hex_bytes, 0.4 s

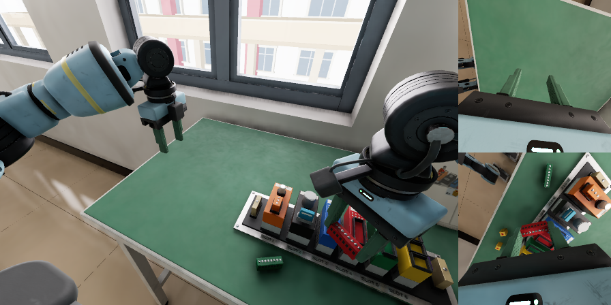R 187 291 169, -2 100 -1, -40 0 92, 51. L -153 292 436, 0 100 0, 43 0 90, 53. Base. Camera 438, 0 60 80, 100 0 0

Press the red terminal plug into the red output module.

64485A7C08027FDD59A05800800800800800800850800800800
